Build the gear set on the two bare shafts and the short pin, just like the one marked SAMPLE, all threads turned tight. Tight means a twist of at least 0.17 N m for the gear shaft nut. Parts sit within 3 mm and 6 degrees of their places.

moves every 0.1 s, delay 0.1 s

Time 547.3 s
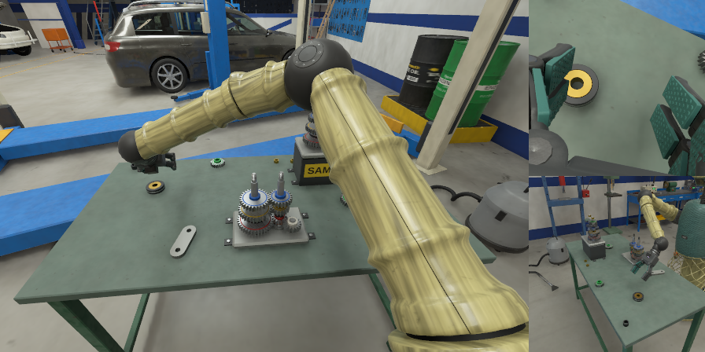C536 R406613429486567572598500519082e519526358 E489535

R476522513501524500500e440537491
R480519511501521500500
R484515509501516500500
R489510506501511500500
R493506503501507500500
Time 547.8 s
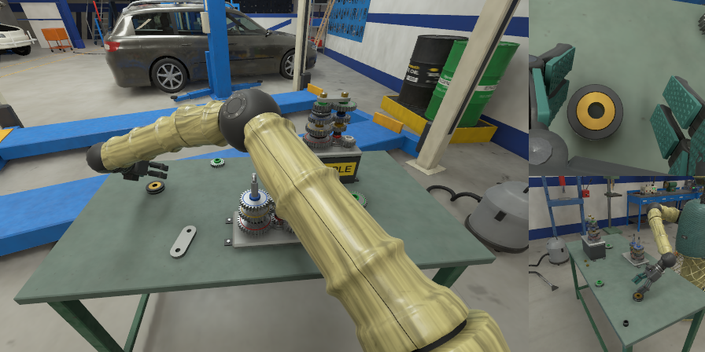C536 R395624436515567572598500480082e491544353 E489535

hold
R499501500500501500500
hold
R500500500
hold
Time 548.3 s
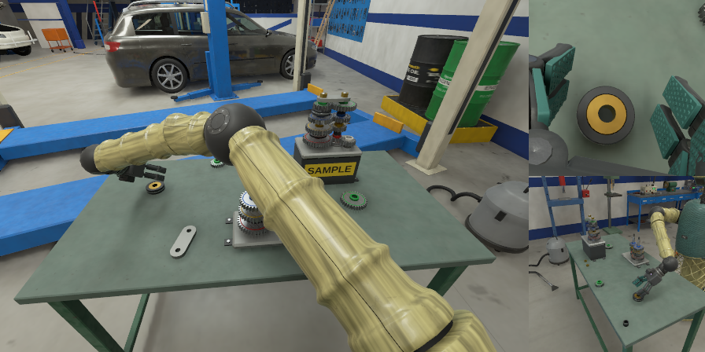C536 R393626437520567571596500474082e486549351 E489535

R501504500
R501511500
R500520499e499512502
R500525499e498516503
R501522499e498513502
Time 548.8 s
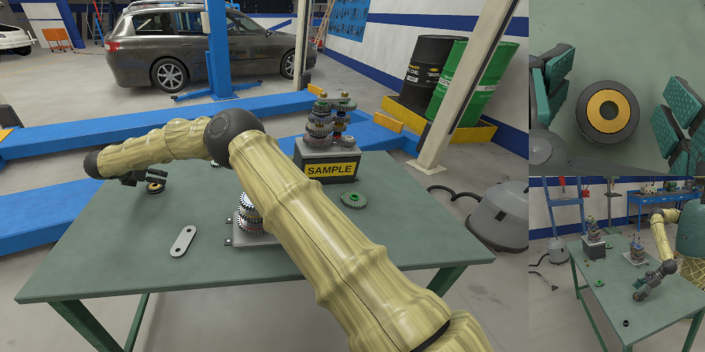C536 R393632437520567571596500474082e486551352 E489535

R501513500e499507501
R500506499
R500502500
hold
hold
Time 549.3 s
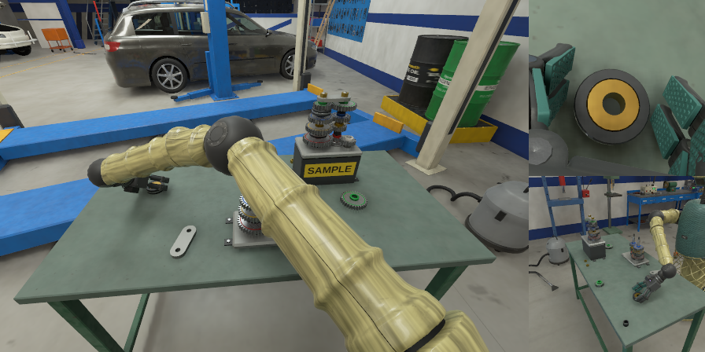C536 R393638437520567571596500474082e485555352 E489535

R501499500500500500475
hold
R500500500
hold
R500499500
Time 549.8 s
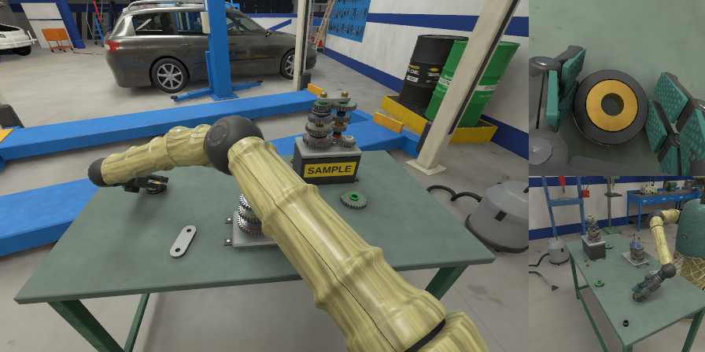C536 R393637437520567571596500474067e485555352 E489535

R500495500
R500489499
R504478497
R510471495500499500500e515476503
R518471490500498500500e525470506
R527476485500497500500e532464506
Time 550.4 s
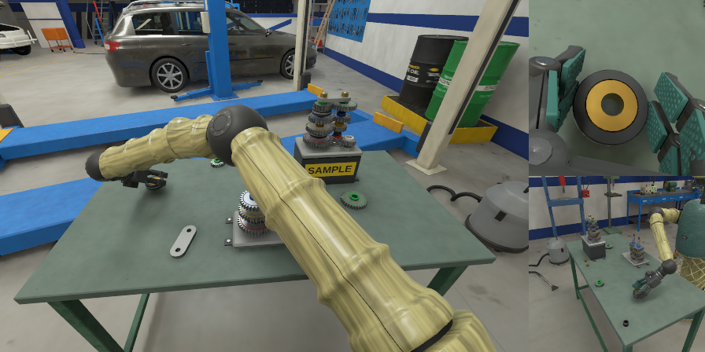C536 R395630436519567572597500474067e488548353 E489535

R536477480500497500500e540460506
R542474477500496500500e547457504
R546472475499496500500e551456502
R548473474499496500500e552459499
R548473474499496499500e551461496
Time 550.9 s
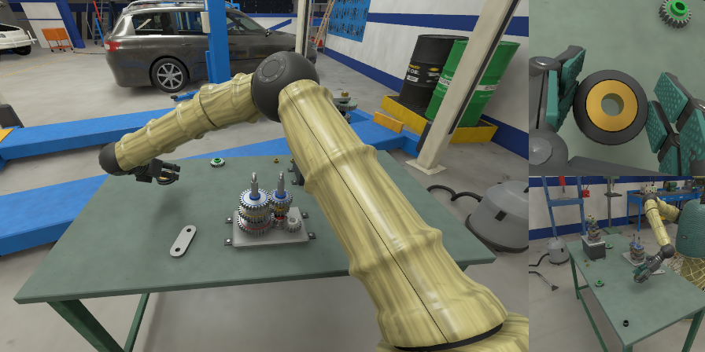C536 R414617425513567573598501482067e511526355 E489535

R547473474499496499500e551464493
R547472475499496500500e553466491
R548472474500496500500e554469489
R548472474500496499500e555471486
R548473474499496499500e555474484
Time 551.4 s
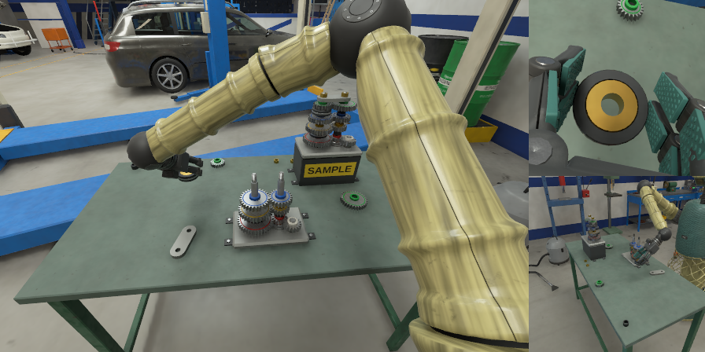C536 R440603411507567574600501491067e540507351 E489535

R548473474499496500500e557477482
R548473474500495500500e558479479
R548474474500495499500e558482477
R548475474499496499500e559486475
R548477474499496500500e560490474
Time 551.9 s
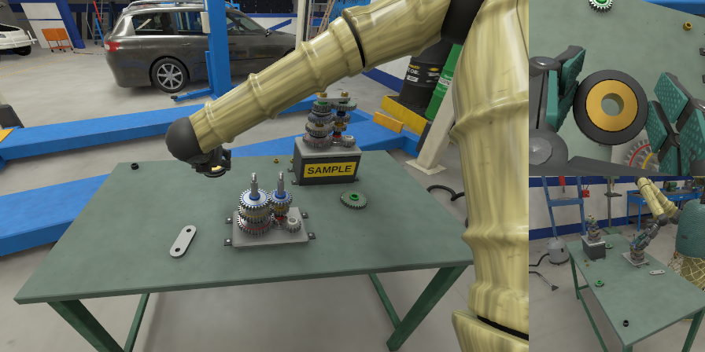C536 R466589397500567575600500500067e571495341 E489535

R546480475500496500500e559494473
R541484478500496500500e551498475
R533490482500497499500e541501480
R522495488
R513498492500499500500
